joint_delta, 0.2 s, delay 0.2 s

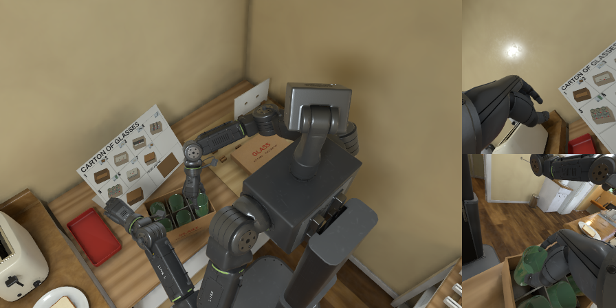R joints 63 5 -91 74 104 -67 -54, 363 113 1025, -22 -13 -97, -50 87 0, 34, tips 12 8 105, 13 72 105, 6 38 53, -8 35 47, -18 35 43. L joints -23 31 16 129 -3 -33 37, 473 378 1157, 69 14 -71, -69 -15 -71, 9, tips 13 -24 104, 13 -55 105, 6 -37 62, -9 -34 56, -18 -33 50. Torso joints 933. Base. Camera -174 449 2173, 44 -40 -81, -67 -74 0

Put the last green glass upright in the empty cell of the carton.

R451469474407491530424485t501515498i501485499m500500500r500499501l500500500 L500500500500500500500499t500500500i500500500m500500500r500500500l499500499 B500500500
